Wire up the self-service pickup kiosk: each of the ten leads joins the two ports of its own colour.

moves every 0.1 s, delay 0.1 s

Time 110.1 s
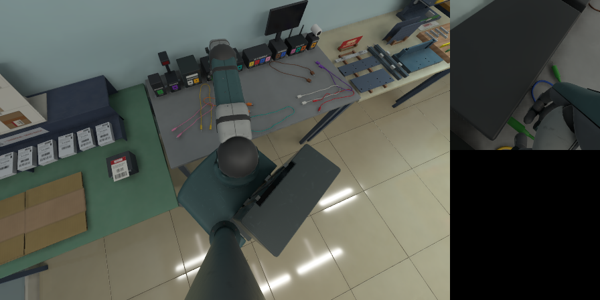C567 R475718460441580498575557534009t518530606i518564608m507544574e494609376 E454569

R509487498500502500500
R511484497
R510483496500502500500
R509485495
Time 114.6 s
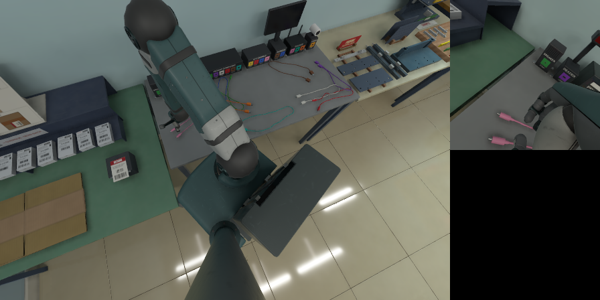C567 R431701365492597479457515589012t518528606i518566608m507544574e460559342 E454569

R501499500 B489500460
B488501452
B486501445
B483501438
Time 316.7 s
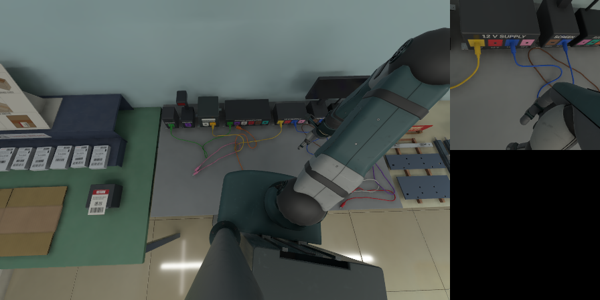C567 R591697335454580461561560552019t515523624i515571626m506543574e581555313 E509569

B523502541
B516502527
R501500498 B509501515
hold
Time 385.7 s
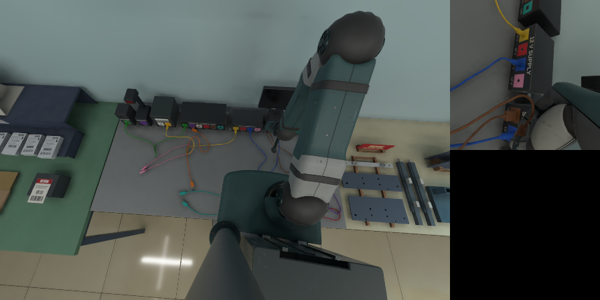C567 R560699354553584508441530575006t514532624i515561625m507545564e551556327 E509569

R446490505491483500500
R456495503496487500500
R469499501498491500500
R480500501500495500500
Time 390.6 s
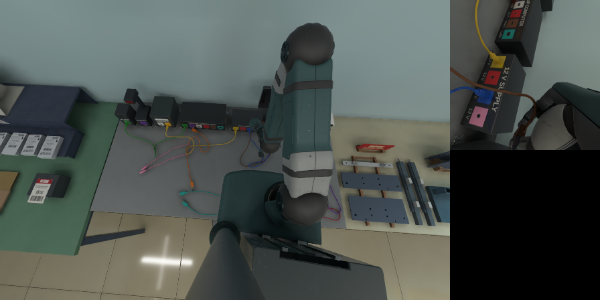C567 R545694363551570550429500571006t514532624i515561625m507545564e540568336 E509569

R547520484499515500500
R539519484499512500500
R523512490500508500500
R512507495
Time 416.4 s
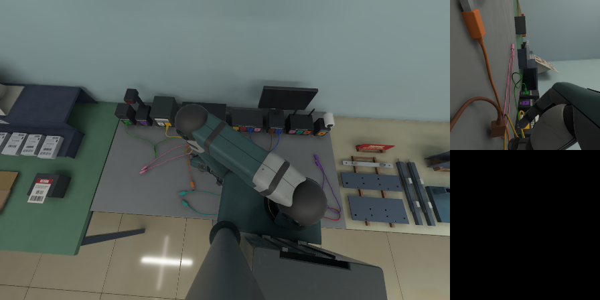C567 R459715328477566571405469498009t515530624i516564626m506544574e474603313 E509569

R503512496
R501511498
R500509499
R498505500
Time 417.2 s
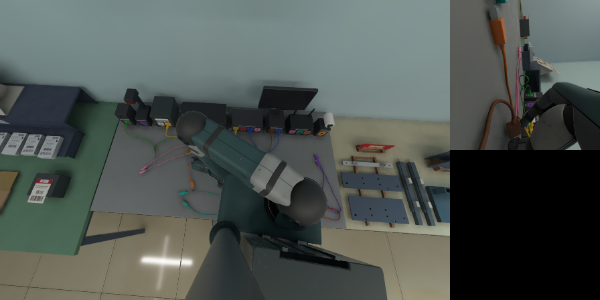C567 R459721327476566571405469497010t515530624i516565626m506544574e473610313 E509569

R497502500
R497502500
R497502499500499500500
R497501499
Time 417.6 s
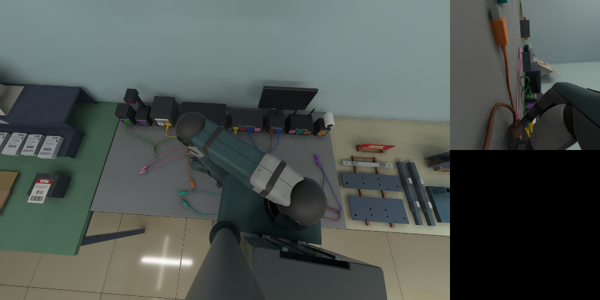C567 R458722327475566571405469496010t515529625i515564625m506544574e473610312 E509569

R498501500
R499501500
hold
hold
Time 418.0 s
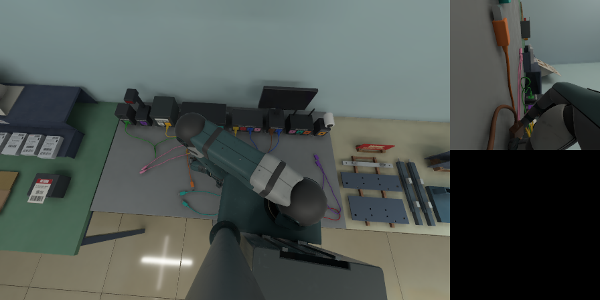C567 R457722327475566571405469495010t515529625i515564625m506544574e472610312 E509569

Rt500506500i500497501
hold
Rt500501500i500499500
Rt500504498i501494497m500500499
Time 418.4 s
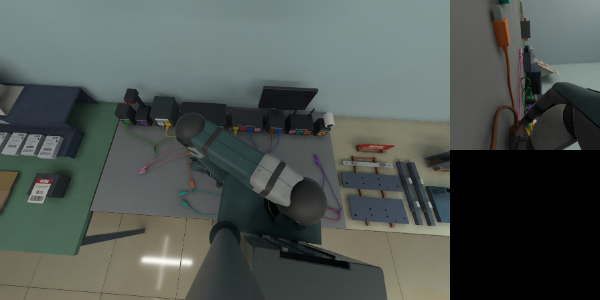C567 R457722327475566571405469495007t515532625i515564626m506544574e472610312 E509569

Rt501509497i502489496m500500497
Rt501513496i502488496
R500500500m500500497
Rt503509497i502490497m500500497
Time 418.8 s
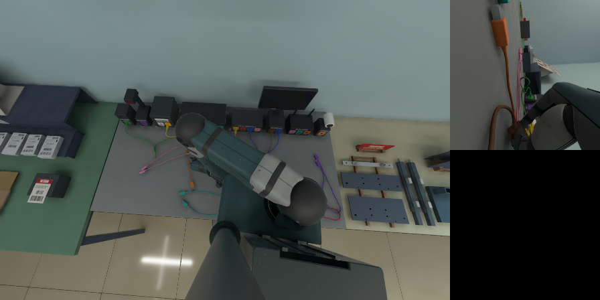C567 R457722327475566571405469495000t513537623i516560624m506544572e472610312 E509569

Rm500500497
Rt503508498m500500497
Rm500500497
Rt502506499i501492498
R501501500t501502499i500497499m500500501
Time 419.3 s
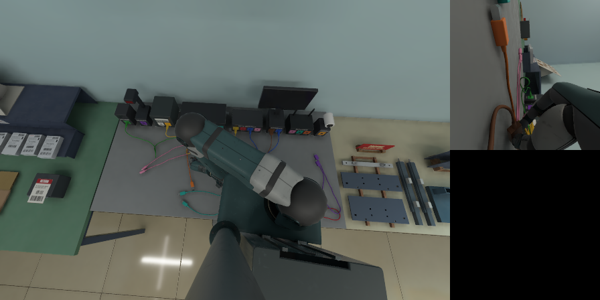C567 R457722327475566571405469495000t513537623i516560625m506544568e472610312 E509569

R502500500t500499500i500501500m500500502
R502500499t500498500
R502501499
hold
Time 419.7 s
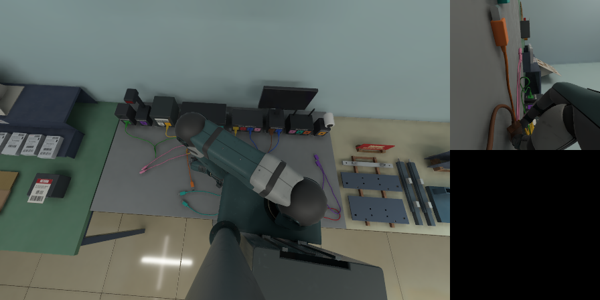C567 R457722327475566571405469496002t513537623i516562625m506544569e472610312 E509569

R500501500
R499501500
R498501500t501500500
R498502500500499499500
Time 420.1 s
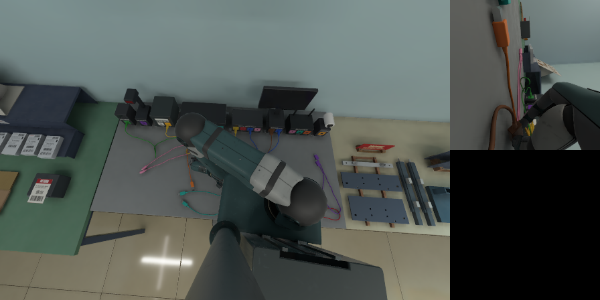C567 R457722326475566571405469495003t513536623i516562625m506544569e472610312 E509569

R498502500501499498500
R498502500501498496500i500498499
R497502500501498494500
R497503500501497493500t503500500
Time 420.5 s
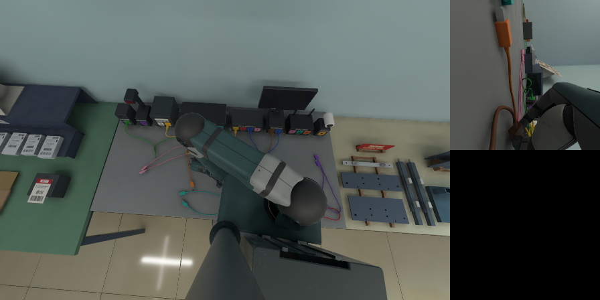C567 R457722326476566571404472494003t512536623i516562625m506544569e472610311 E509569

R497503501501497491500
R497503501502496490500t504500500
R496503500502495489500t505500500
R497503500502495490500
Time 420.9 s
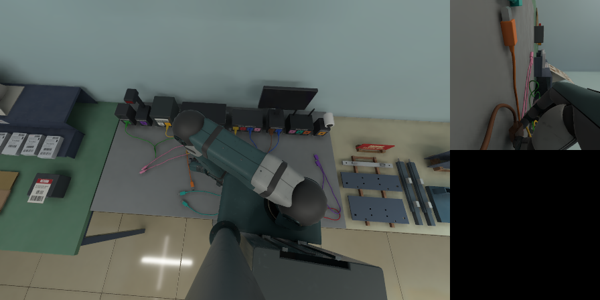C567 R456723327480567571402483489003t511535622i516562624m506544569e472605311 E509569

R497503501502496491500
R497503501502496492500t505498501i500501500m500499505
R498503500502496494500t504502500i500497499m500499503
R498503500501498496500t504506499i501492498m500500499
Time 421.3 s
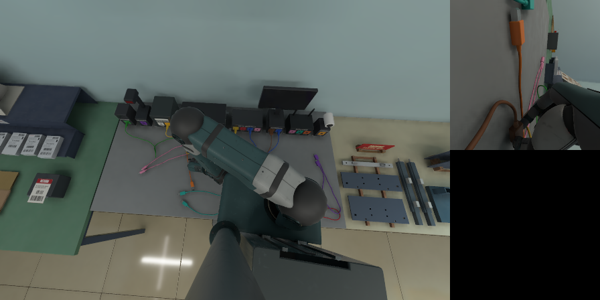C567 R455723327484567573402496482003t512535622i516562624m507544570e472600310 E509569

Rt504508498i501490497m500500497
Rm500500497
Rm500500497
Rm500500497
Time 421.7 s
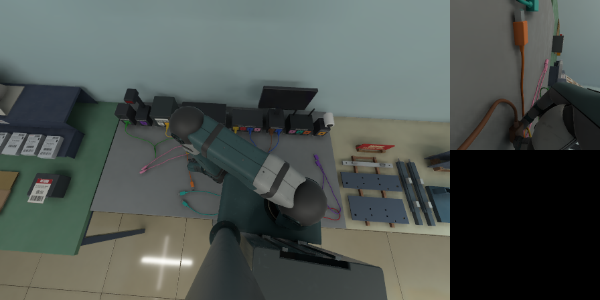C567 R455723327485567573402500480001t511536622i516560624m507543569e472599309 E509569

Rm500500497
R499502500500500499500m500500497
R500500500501498495500
R500499500502495491500
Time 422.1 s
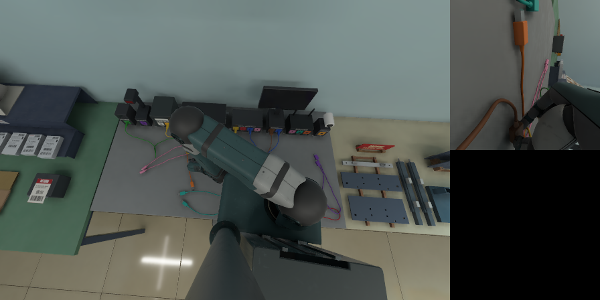C567 R455723327486567573402501480001t511536622i516560624m507544565e472599309 E509569

R500498500503493489500t504507499m500501498
R500498500503493489500t503506499i501495499m500501499
R500499500501496493500t500502500i500499500
R501500500t499498500i500502501m500499501
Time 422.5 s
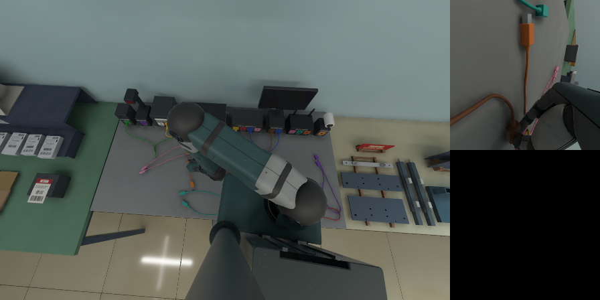C567 R455722327489566575405516472000t514538622i516557623m507544563e472594308 E509569

hold
R501500500499502502500t499498500
R501500499498505507500
R502501499497507512500
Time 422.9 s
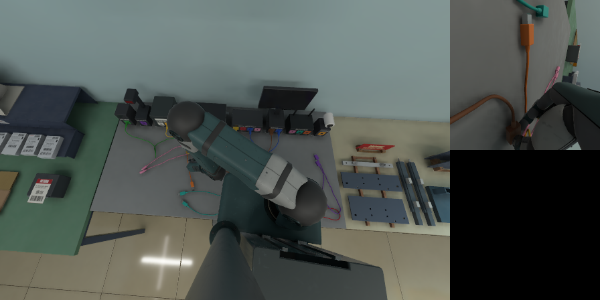C567 R456722327489567574405515473001t512536622i516560624m507543564e473593308 E509569

R502503499497508514500
R502503499497507514500
R501503499498506514500i500499499
R501504500498505512500t503500500
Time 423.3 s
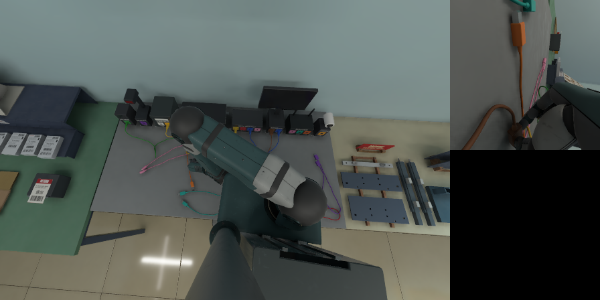C567 R456723326485567572402498482001t510536622i516560624m507543564e472600310 E509569

R500504500499502506500
R499504500500500499500t506501500
R499503500501498496500
R499503500501498495500t507501500
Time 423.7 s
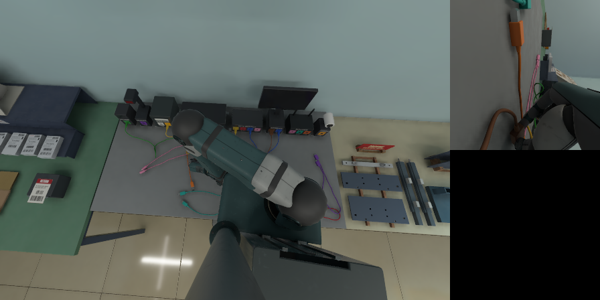C567 R456723327482567572402489486002t508535622i516561624m507543564e472604310 E509569

Rt508501501i500497500
hold
Rt508499503i499505501m499500510
Rt507499503
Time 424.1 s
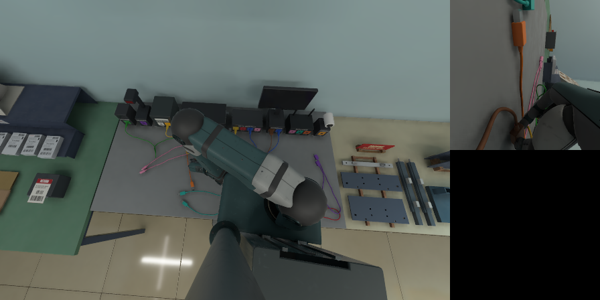C567 R456723327483567573402493484002t509535622i516561624m507543564e472603310 E509569

Rt507500502
Rt507503501m500501503
Rt507505500i500501500
hold
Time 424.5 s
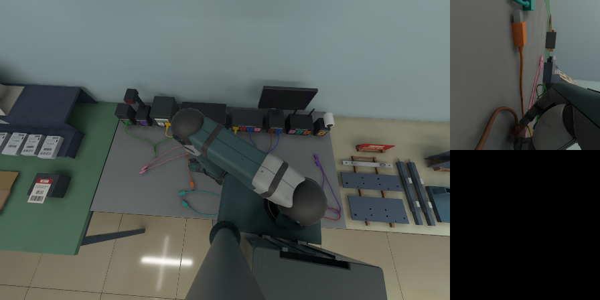C567 R456723327483567573402493484005t508535624i515566625m506543574e472603310 E509569

Rt507505500
Rt507504501
Ri500501500
Rt507502501
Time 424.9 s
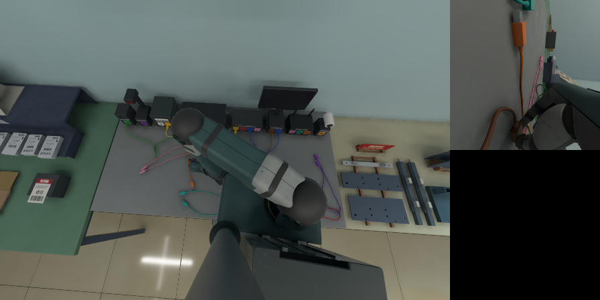C567 R456723327483567573402493484000t509540623i515567625m506544574e472603310 E509569

Rt507502501
Rt507503499i501495499m500500499
Rt507508498i501489498m500500497
Rt508512496i502487497
Ri501489497m500500497
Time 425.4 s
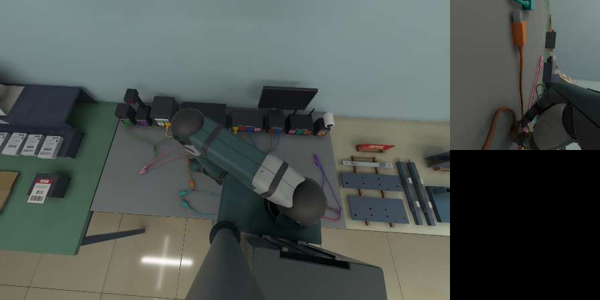C567 R456723327483567573402493484000t508542623i516564625m506544572e472603310 E509569

Rm500500497
Rm500500497
Rm500500497
Rm500500497
hold
Rm500500497
R499502500t504506499i501495499m500500499
R499499500499500500500t500501500i500499500m500500501
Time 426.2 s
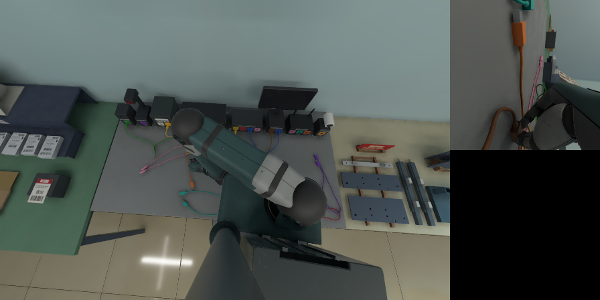C567 R456723327483567573402493484000t508542623i515564625m506544566e472603310 E509569

R499497501498501500500t500498500i500502500
R499495501499501501500t500495500i500504500
R500493501499501501500t502484500i500509500m500500502
R501492501499501501500t504485501i499506501m500500502
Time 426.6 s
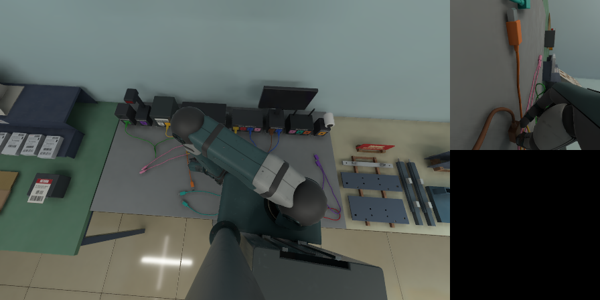C567 R456722327484568572401492485000t508541623i516566625m506544567e472601310 E509569

R501492501499501501500t505489501i500501500m500500506
R501493501499501501500t504495501i500496500
R500493501499501501500t503498500i500497500m500500502
R500494501499501501500m500500502
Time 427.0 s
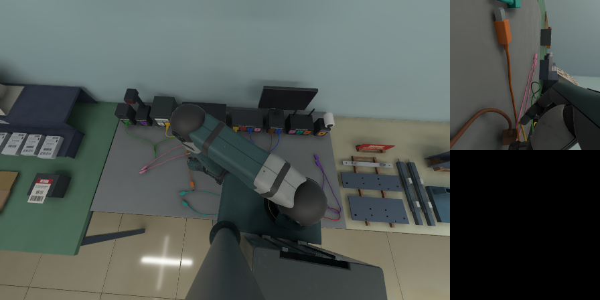C567 R457719327484568571401490487016t513526624i515570625m506543572e473598310 E509569

R500496500t501500500
R501498500
hold
hold
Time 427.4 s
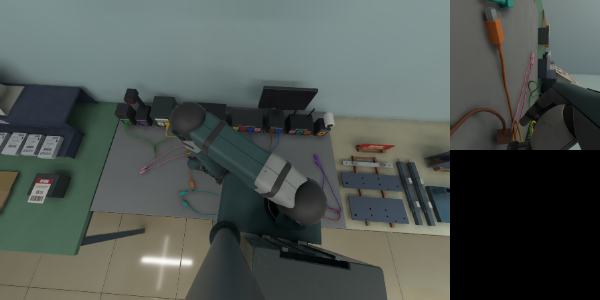C567 R457717327484569571401489488016t515525624i515569625m507543573e473596310 E509569

hold
R503501501500502503500t500502500i500497500
R506502501500503506500t501507498i501492498m500500499
R508502502500504508500t500503499i500497499m500500501
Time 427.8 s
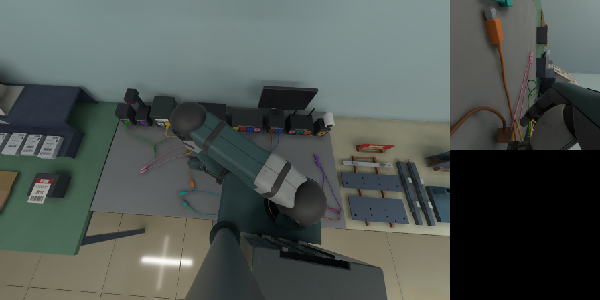C567 R457717327483569571401487490014t515527624i515567625m507543574e473597311 E509569

R508502502500504508500t501508498i501493498m500500499
R508503502500504508500t500499501i500500501m500500501
R508504501500504508500t501505499i501495499m500500498
R505504501t499495501i499504501m500500501
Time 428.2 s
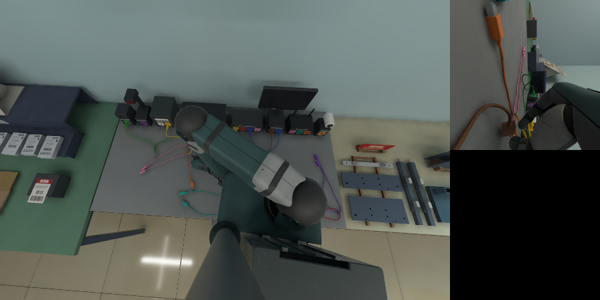C567 R460718328480567572403476495006t516532623i516562625m507543573e474604313 E509569

R503505501500501502500t500496501i499504501
R501505500
R500504500
R498502500
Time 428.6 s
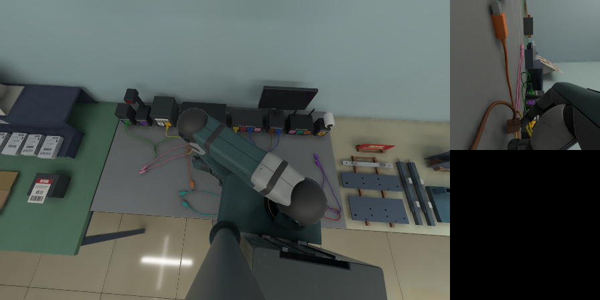C567 R461720328479566572404473497011t515528624i515565625m507543574e474608314 E509569

R497502499500499500500
R496502499
R496502499500499500500
R496502499
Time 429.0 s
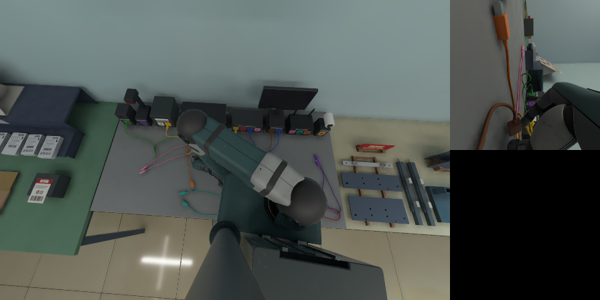C567 R460721328478566572404473496012t515528624i515566625m507543574e474609313 E509569

R496503499500499500500
R496503499
R497503499
R497503499500499500500i500499500
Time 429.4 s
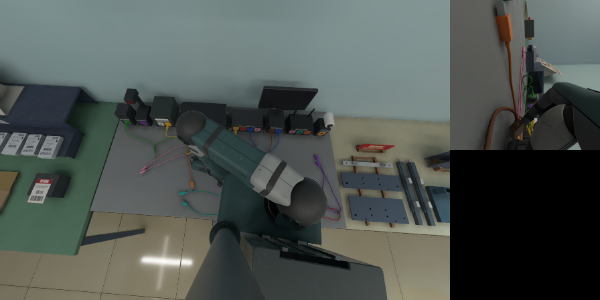C567 R458722328477566572404473495012t515528624i515566625m507543574e473609313 E509569

R498503499
R498502500
R498502500
R498502500
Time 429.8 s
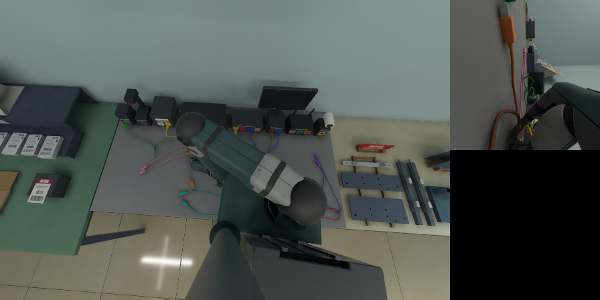C567 R457723327477566572404473494011t513528624i515565626m507543574e473610312 E509569

R498503500
Rt503504501i500495500
hold
Rt504502501i500499500
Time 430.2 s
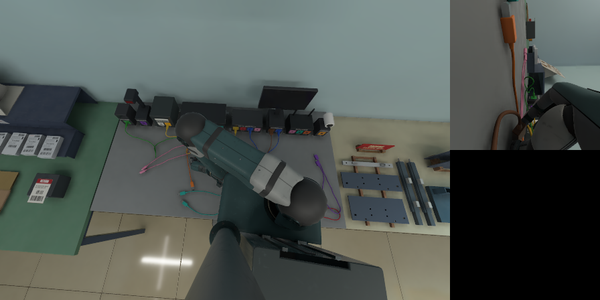C567 R457723327477566572404473494009t512529624i515564626m507543574e472610312 E509569

Rt504505499i501494498m500500499
Rt505511496i502487495m500500497
Rt505516495i503483494
Rt505516495m500500497
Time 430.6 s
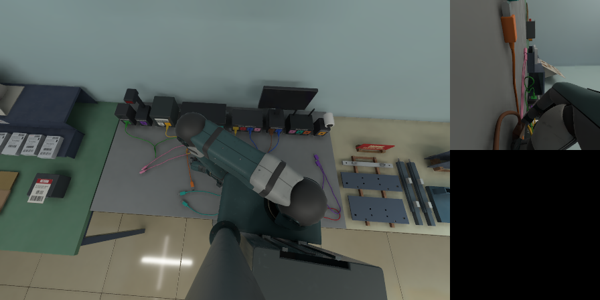C567 R457723327477566572404473494007t511531624i516561625m507544572e472610312 E509569

Rt505516495m500500497
Rm500500497
Rm500500497
hold
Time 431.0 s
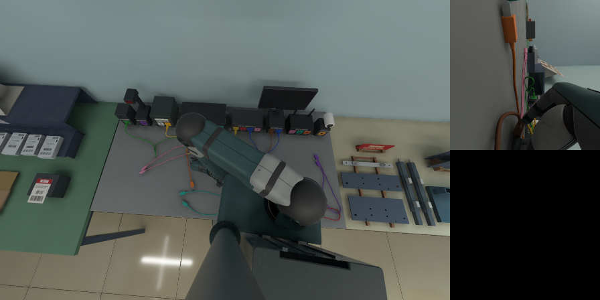C567 R457723327477566572404473494006t511532624i516561625m507544568e473611312 E509569

R500499500t506517495i502483494m500500497
R500494500m500500497
R500488500t506515495i502485495m500500497
R498482504t503510497i501491497m500500497
R494478511501501500500t502508498i501493498m500501498
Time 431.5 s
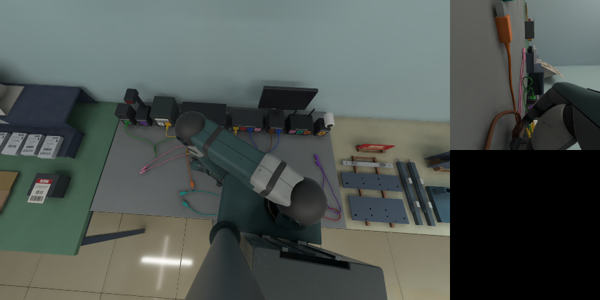C567 R457722327477566572404473494006t513531624i515561625m507544565e473608312 E509569

R487477525501502498500
R481478536501503497500t501508498i501492498
R482483534501503498500
R487489526501502498500
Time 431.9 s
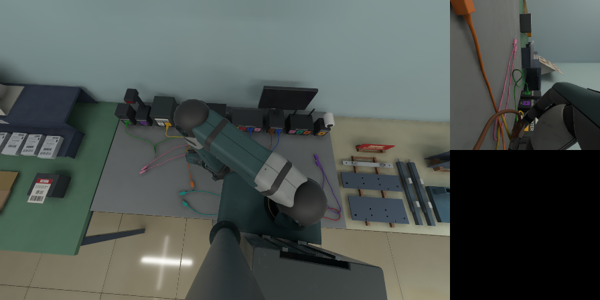C567 R452712336480565573403475496007t514531624i515562625m507545563e476596314 E509569

R492494516t501508498
R494495513501501499500
R490492524501502498500
R485489539502503496500
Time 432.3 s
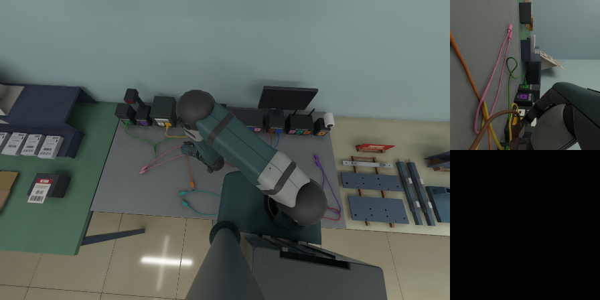C567 R448709344483565574403477498007t514531624i515562625m507545563e478590315 E509569

R489488547502504494500t501509498i502490497
R497491544502504493500t501511497i502489496
R501494528502502495500t501513496i502487496
R503497511t501515495i502486495
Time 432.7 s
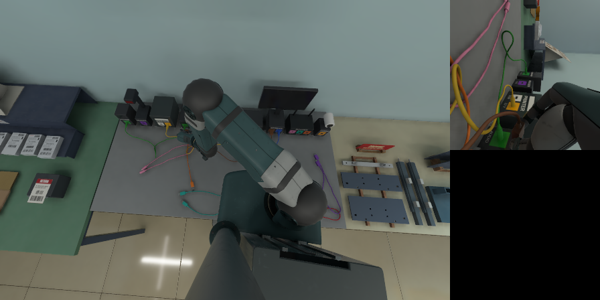C567 R444705362491564576401484502007t513531624i516561625m507545563e484585318 E509569

R510500506501501498500t502513496i502488496
R520502507502502496500t501507498i501492498
R534506501502502494500
R543508492502502494500
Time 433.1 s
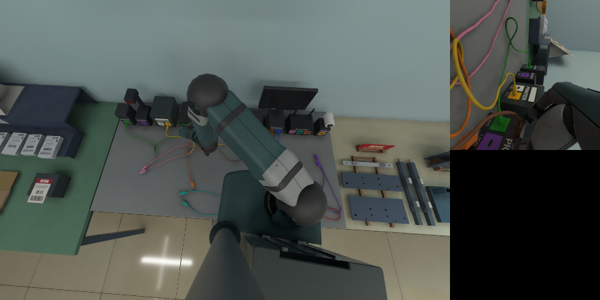C567 R449705366496562578401489504007t512531624i516561625m507545563e486584321 E509569

R536507489501502495500t502508498
R524505491t502509498i501491497
R516504493500501498500
R516504493t502508498
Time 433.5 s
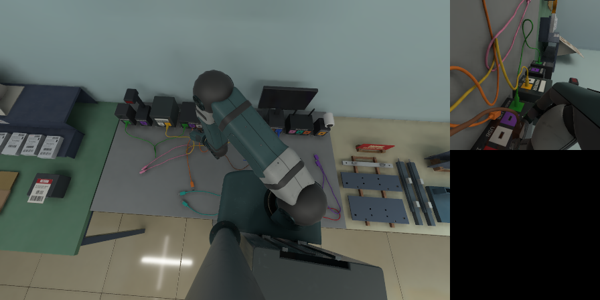C567 R462707362502561579400495506007t512531624i515562625m507545563e489585324 E509569

R527508490501502498500i502492498
R537513488501503497500i501492498
R532515496500504497500
R519515508500504498500
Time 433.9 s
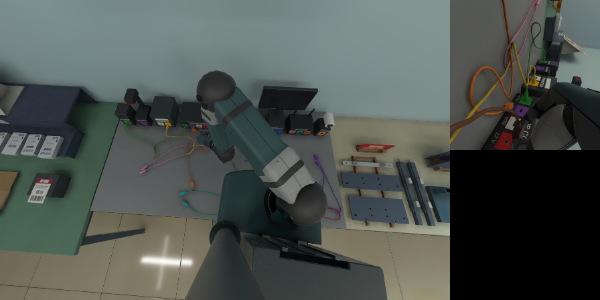C567 R473710358505560579400498508007t513531624i516562625m507545563e491588327 E509569

R508512515500504499500
R504510514500503500500
R502505509
hold
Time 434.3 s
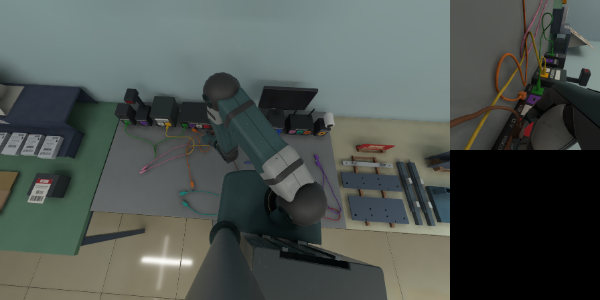C567 R478715362510560579401500513007t513531624i515562625m507545563e494593330 E509569

R500500501
hold
hold
R500500501500500499500
R500500502499500498500
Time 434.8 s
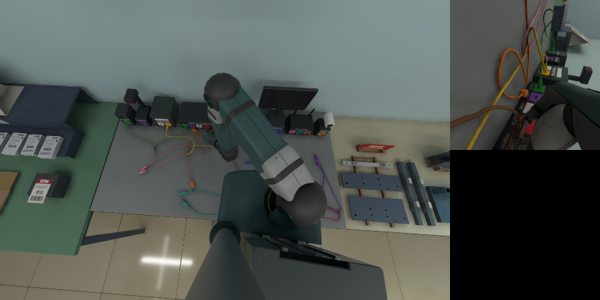C567 R478716363511560579401500514007t513531624i515562625m507545563e494594331 E509569

R500500503499500498500
R500500503499500497500
R500499504499499497500t500508498
R500499504
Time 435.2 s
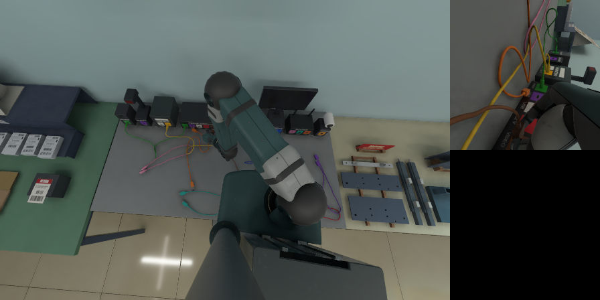C567 R478716364512561578401503513007t513531624i515562625m507545563e494593331 E509569

R500499503499500498500
R500500503499500498500
R500499503
R501500503
